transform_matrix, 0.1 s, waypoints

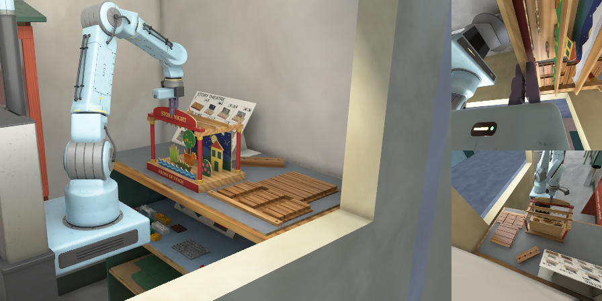R 484 192 270, 0 0 -100, 100 -2 0, 3. Camera -467 -1150 603, 64 71 -28, 75 -67 1
matrix: 0.016 1.000 0.003 0.484 1.000 -0.016 0.004 0.192 0.004 0.003 -1.000 0.270; gripper: 0.003

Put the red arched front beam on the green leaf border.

matrix: 0.014 1.000 0.006 0.484 1.000 -0.014 -0.004 0.192 -0.004 0.006 -1.000 0.270; gripper: 0.012
